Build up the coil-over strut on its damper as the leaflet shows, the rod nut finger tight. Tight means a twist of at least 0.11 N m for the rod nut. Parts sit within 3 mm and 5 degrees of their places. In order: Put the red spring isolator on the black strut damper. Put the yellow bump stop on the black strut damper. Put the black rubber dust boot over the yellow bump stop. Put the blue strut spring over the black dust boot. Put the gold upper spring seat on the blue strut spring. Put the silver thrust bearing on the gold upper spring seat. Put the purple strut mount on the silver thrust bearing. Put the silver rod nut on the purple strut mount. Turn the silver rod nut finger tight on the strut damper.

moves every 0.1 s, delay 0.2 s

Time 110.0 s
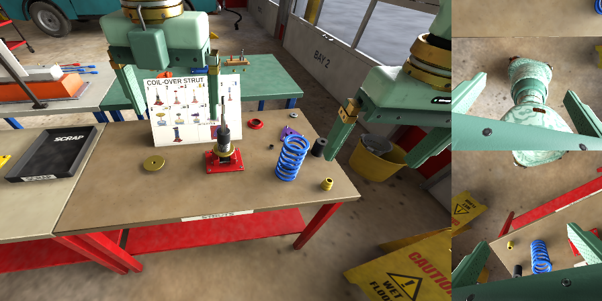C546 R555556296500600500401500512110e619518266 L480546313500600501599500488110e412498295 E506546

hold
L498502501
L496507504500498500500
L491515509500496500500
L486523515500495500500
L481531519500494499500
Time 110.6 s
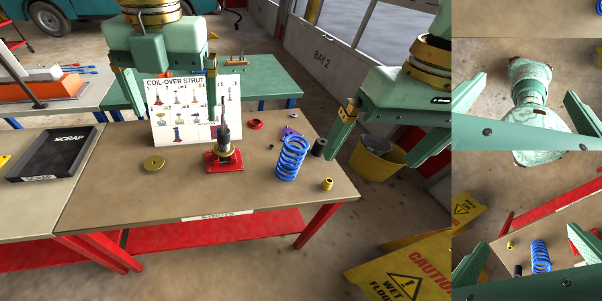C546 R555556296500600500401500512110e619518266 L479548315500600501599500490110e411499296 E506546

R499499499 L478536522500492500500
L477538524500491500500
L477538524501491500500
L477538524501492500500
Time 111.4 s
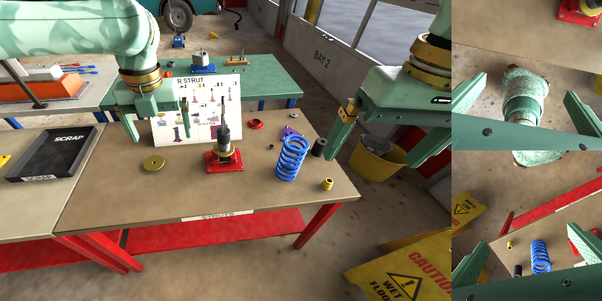C546 R555556296500600500401500512110e619518266 L462578333500600500599500512110e400518299 E506546

L484527517501494500500
L488519513501496500500
L492512508501497500500
L496506504
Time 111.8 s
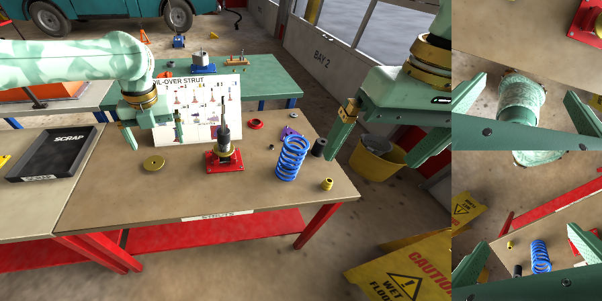C546 R555556296500600500401500512110e619518266 L455591342500600500598500522110e397527300 E506546

hold
L500500500
hold
hold
B501499502
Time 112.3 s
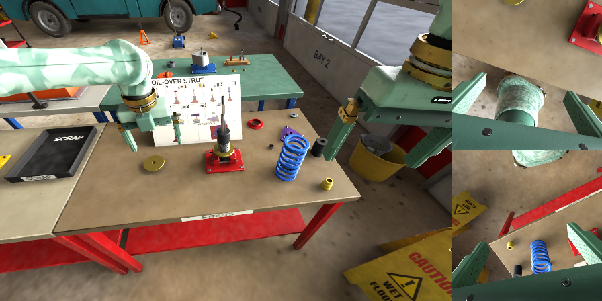C546 R555556296500600500401500512110e619518266 L453593343500600501597500524110e396529300 E506546

B504497508
B508494516
B511491523
B515489531
B518486538
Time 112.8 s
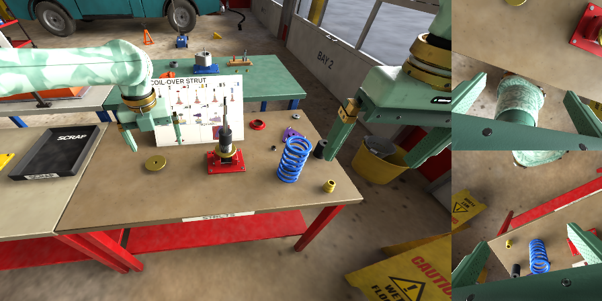C546 R555556296500600500401500512110e619518268 L453593344500600501597500524110e396529300 E506546

B521484543
B524483548
R501500500 B526482552
B527480554
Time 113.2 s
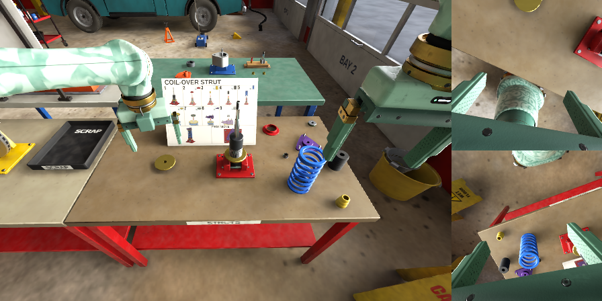C546 R555556296500600500401500512110e619518269 L453593343500600501597500524110e396529300 E506546

B527480555
B527480555
B526481553
B525482550
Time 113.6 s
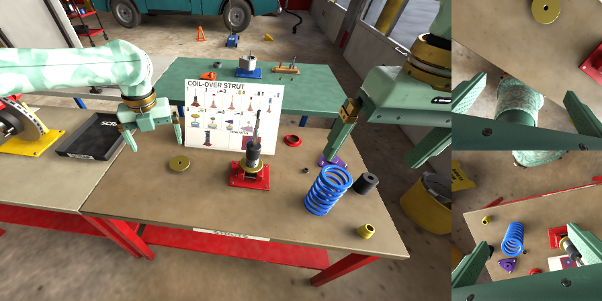C546 R555556296500600500401500512110e619518266 L453593343500600501597500524110e396529300 E506546

B523483546
B520485541
B517487535
B514490528
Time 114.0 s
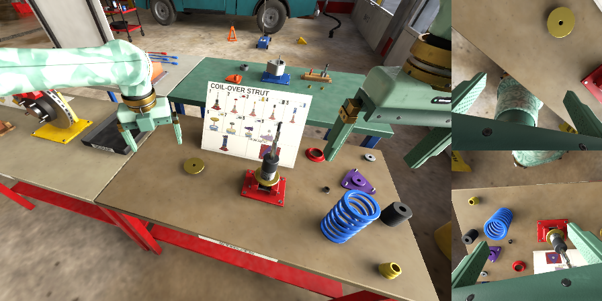C546 R555556296500600500401500512110e619518266 L453593343500600501597500524110e396529300 E506546

B510492521
B506495513
hold
hold
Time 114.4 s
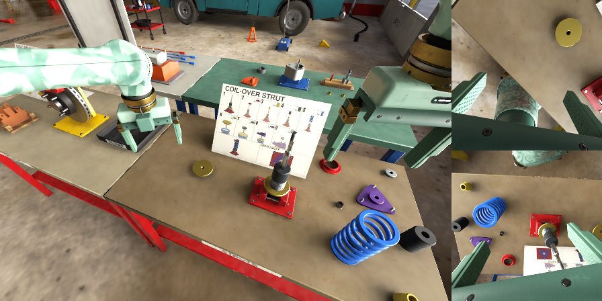C546 R555556296500600500401500512110e619518266 L453593343500600501597500524110e396529300 E506546

hold
hold
hold
R500500500 L500500500
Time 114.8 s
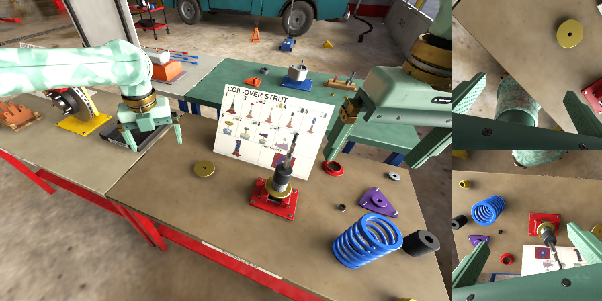C546 R555556296500600500401500512110e619518266 L453593343500600501597500524110e396529300 E506546

R500504500e500504501 L500505500e500506501
R500512500e501510502 L500512500e499514503
R500519501e502517503 L500519500e497521504
R500524501499500500500e502522505 L500524500499500500500e497526505
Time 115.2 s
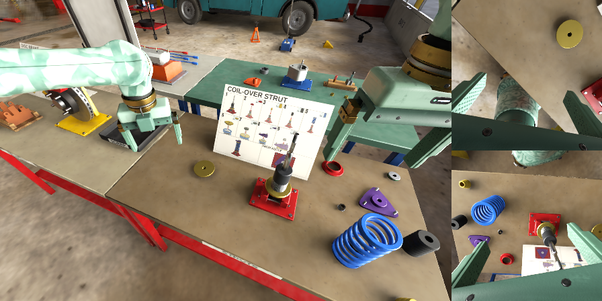C546 R555557296500600500401500512110e619518266 L453594344500600501597500524110e396530301 E506546

R500528500e503526506 L500529500e497528506
R500527500e503526507 L500528500e497528506
R500523500e503524506 L500524500e496525505
R500522500e503524506 L500522499e496524505
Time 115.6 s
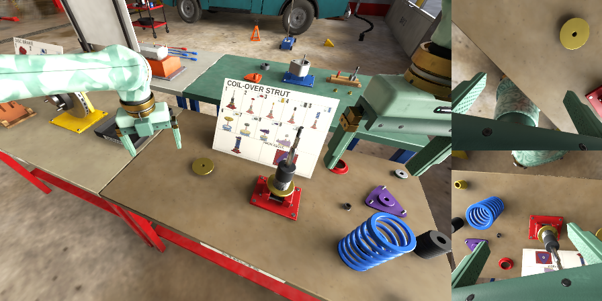C546 R555558292500600499401500512110e620518264 L453595340500600500597500524110e395531299 E506546

R500523499e503525507 L499523499e496525505
R500522499e502525507 L500522500e496525505
R499521499e502524508 L500521500e496524505
R499521499e502523508 L500520499e496523505
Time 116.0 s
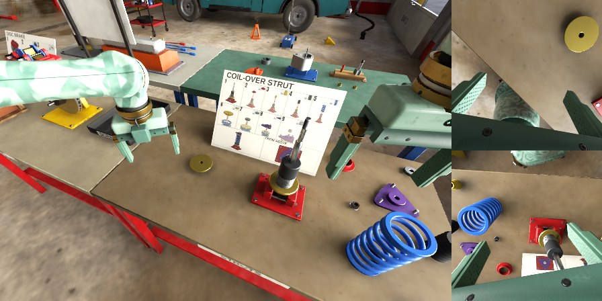C546 R554558288500600499401500512110e620519263 L452596335500600500597500524110e393532296 E506546

R500521499e502523507 L500520499e496523505
R500520499e503524508 L500520499e496524505
R500517498e502521507 L500516499e496521504
R499510498e501516506 L500509499501500500500e496516503
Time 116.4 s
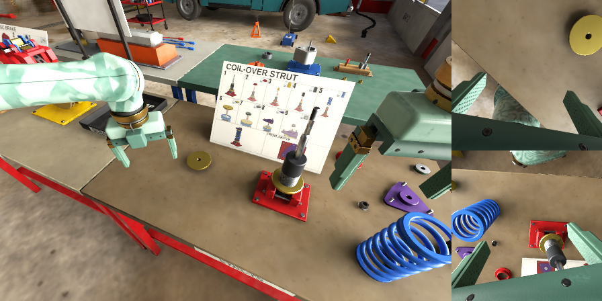C546 R554557283500600499401500513110e620519261 L451595330500600500597500524110e390532294 E506546

R499503497501500500500
L500500499
R500499499
hold
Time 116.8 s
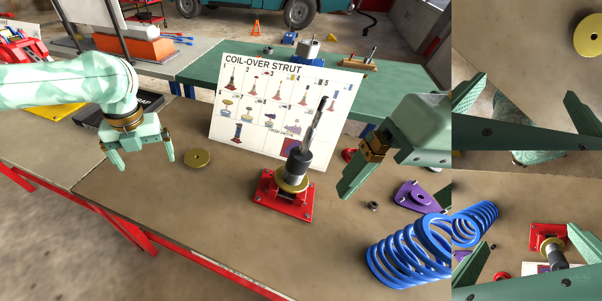C546 R553555279500600500401500513110e620518260 L451592326500600501597500524110e388531291 E506546

hold
R503504503498504500500
R508507507497509500496
R515514514495517501500 L500500499
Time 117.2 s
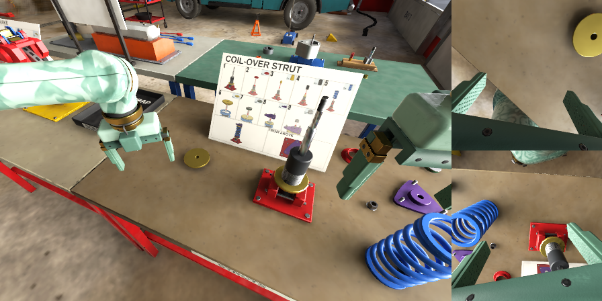C546 R553555279500600500401500512110e620518260 L451592327500600501597500523110e388531291 E506546

R522519520493524502497
R527525526491531503500
R530528529490535505496
R531530531491537506500
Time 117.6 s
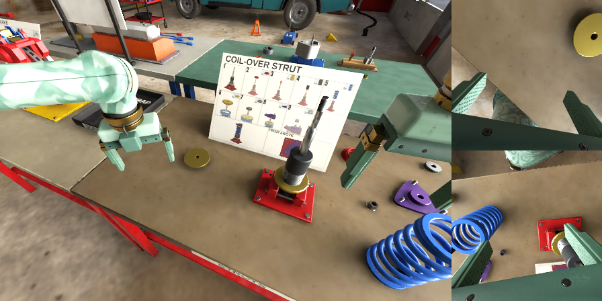C546 R559560284497600493406500534103e623523258 L451592326500600501597500523110e389531291 E506546

R531529532492538507496
R530529533494538508500
R529529534495538509496
R529529535496538510500
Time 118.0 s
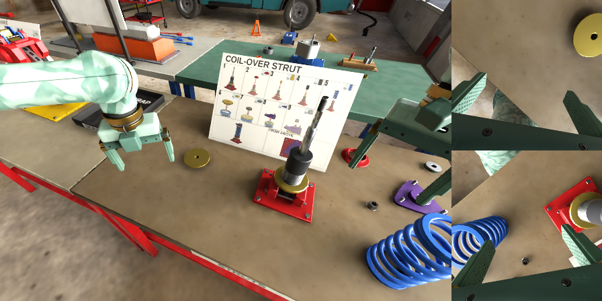C546 R571572297482597484436500576095e628533253 L451592326500600501597500523110e388531291 E506546

R530528536498537511496
R530528537500537511500
R531528538501538511500
R531528539503538511500
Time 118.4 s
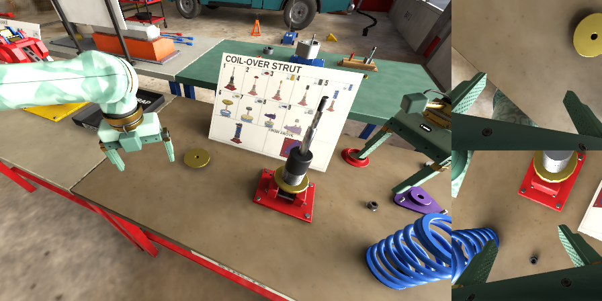C546 R582582310464593491478501597087e631542249 L451592326500600501597500523110e388531291 E506546

R532528539504538511500
R533527539506538510500
R534527540508538509500
R534526539509538508500
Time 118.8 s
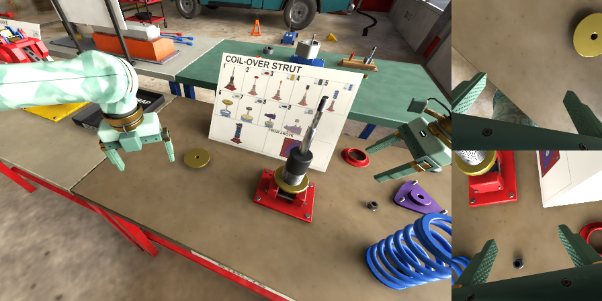C546 R596596328449584519537501593087e631549245 L451592326500600501597500523110e388531291 E506546

R532524537509536507500
R528519531509530505500
R523515525508524504500
R516510517506517502500
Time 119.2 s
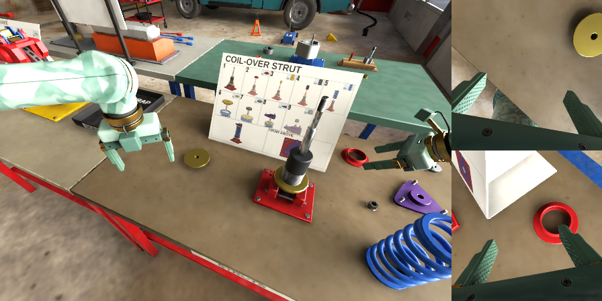C546 R610607344458575551578501562087e631557244 L451592326500600501597500523110e388531291 E506546

R509505511504510501500e499502502
R504501506503505500500
hold
hold
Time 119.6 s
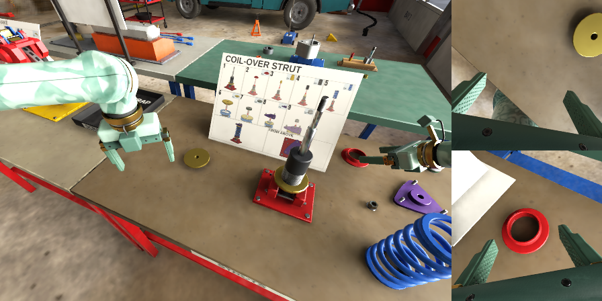C546 R618612351471569566592501540087e630560244 L451592326500600501597500524110e388531291 E506546

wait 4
R499499500
hold
hold
hold
